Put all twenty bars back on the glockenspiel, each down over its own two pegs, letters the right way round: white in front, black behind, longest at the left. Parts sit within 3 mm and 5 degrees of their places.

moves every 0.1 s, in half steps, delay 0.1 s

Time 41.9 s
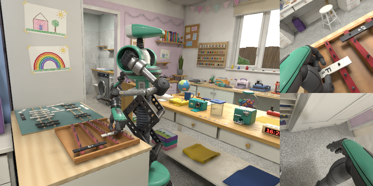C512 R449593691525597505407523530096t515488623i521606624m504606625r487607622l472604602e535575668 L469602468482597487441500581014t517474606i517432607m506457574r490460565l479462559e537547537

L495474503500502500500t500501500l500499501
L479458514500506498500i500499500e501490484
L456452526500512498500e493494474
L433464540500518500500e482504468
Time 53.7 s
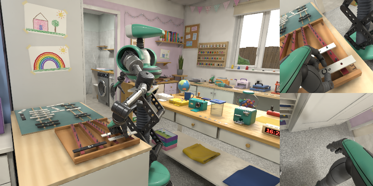C512 R449593691525597505407523530096t515488623i521606624m504606625r487607622l472604602e535575668 L485598453526595519559500419008t518469607i518438608m506455562r490458556l478458551e508533496

L500514500
L500516500
L500516500
L500512500t500496498i501505498
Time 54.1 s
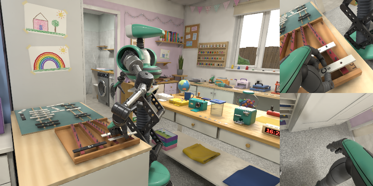C512 R449593691525597505407523530096t515488623i521606624m504606625r487607622l472604602e535575668 L485601453526595519559500419007t518469605i518438607m506455562r490458556l478458551e507534496

Lt500500501i500500501
Lt500502501i500498501
Lt500503501i500498501
Lt499503500i499497500
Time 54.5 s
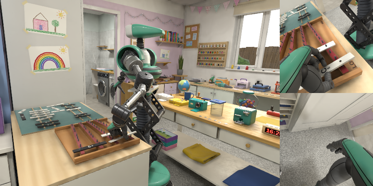C512 R449593691525597505407523530096t515488623i521606624m504606625r487607622l472604602e535575668 L485601453526595519559500419009t519470606i518437607m506455562r490458556l478458551e507534496

Lt499503500i499497500
Lt499503500
Lt500501500i500498500m500501503r500501502l500501501
Lm500502507r500501504l501503503
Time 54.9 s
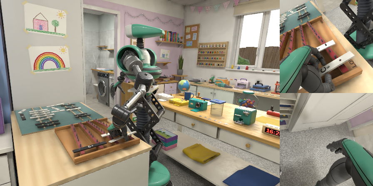C512 R449593691525597505407523530096t515488623i521606624m504606625r487607622l472604602e535575668 L485602453526595519559500419014t518474606i517434607m506455562r490458556l478458551e507534496

Lt499500500m500502508r500503505l501502505
Lm500501507r500501506l500501503
Lm500500505l500500502
Lr500499503l500500502
